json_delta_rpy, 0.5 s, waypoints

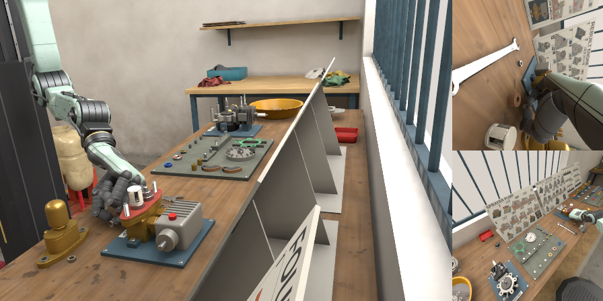R 499 -351 9, -3 -64 -77, 100 -8 2, 0, tips 22 42 128, 25 69 131, 8 52 77, -13 50 69. Base. Camera 936 -872 363, -32 89 -32, 95 31 -7

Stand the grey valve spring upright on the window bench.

{"arm": {"position": {"x": -6.6, "y": 7.4, "z": 10.1}, "rotation": {"roll": 14.1, "pitch": -1.3, "yaw": -0.1}, "thumb": {"thumb_x": 0.0, "thumb_y": 2.0, "thumb_z": -1.0}, "index": {"index_x": 0.0, "index_y": -2.0, "index_z": -1.0}, "middle": {"middle_x": 0.0, "middle_y": 0.3, "middle_z": 3.6}, "ring": {"ring_x": 0.0, "ring_y": 0.7, "ring_z": 1.8}}}
